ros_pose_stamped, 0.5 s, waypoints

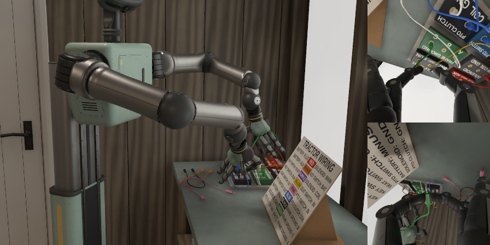R 488 199 148, 1 64 -77, -91 -32 -27, 6, tips 0 -15 129, 23 94 137, 0 9 132, -23 92 138. L 506 474 161, 24 20 -95, -76 65 -5, 21, tips 0 20 145, 23 -101 130, 0 -19 146, -23 -101 131. Base. Camera 825 -1216 606, -37 91 -19, 92 38 1
right_pose: {position: {x: 0.4883, y: 0.1994, z: 0.1479}, orientation: {x: -0.791, y: 0.508, z: 0.181, w: 0.290}}
right_gripper: {position: 0.0056}
right_thumb: {thumb_x: 0.0000, thumb_y: -0.0146, thumb_z: 0.1286}
right_index: {index_x: 0.0230, index_y: 0.0938, index_z: 0.1366}
right_middle: {middle_x: 0.0000, middle_y: 0.0087, middle_z: 0.1315}
right_ring: {ring_x: -0.0230, ring_y: 0.0923, ring_z: 0.1377}
left_pose: {position: {x: 0.5059, y: 0.4740, z: 0.1614}, orientation: {x: -0.414, y: 0.896, z: 0.044, w: 0.152}}
left_gripper: {position: 0.0212}
left_thumb: {thumb_x: 0.0000, thumb_y: 0.0201, thumb_z: 0.1449}
left_index: {index_x: 0.0230, index_y: -0.1013, index_z: 0.1304}
left_middle: {middle_x: 0.0000, middle_y: -0.0187, middle_z: 0.1465}
left_ring: {ring_x: -0.0230, ring_y: -0.1010, ring_z: 0.1306}
base: {forward: 0.0000, left: 0.0000, turn_left: 0.000}

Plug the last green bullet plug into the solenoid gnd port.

right_pose: {position: {x: 0.4885, y: 0.1999, z: 0.1478}, orientation: {x: -0.792, y: 0.507, z: 0.184, w: 0.286}}
right_gripper: {position: 0.0020}
right_thumb: {thumb_x: 0.0000, thumb_y: -0.0135, thumb_z: 0.1277}
right_index: {index_x: 0.0230, index_y: 0.0977, index_z: 0.1339}
right_middle: {middle_x: 0.0000, middle_y: 0.0057, middle_z: 0.1303}
right_ring: {ring_x: -0.0230, ring_y: 0.0976, ring_z: 0.1332}
left_pose: {position: {x: 0.5053, y: 0.4734, z: 0.1123}, orientation: {x: -0.558, y: 0.806, z: 0.070, w: 0.183}}
left_gripper: {position: 0.0213}
left_index: {index_x: 0.0230, index_y: -0.1029, index_z: 0.1289}
left_middle: {middle_x: 0.0000, middle_y: -0.0185, middle_z: 0.1471}
left_ring: {ring_x: -0.0230, ring_y: -0.1041, ring_z: 0.1276}
base: {forward: 0.0000, left: -0.0001, turn_left: 0.000}
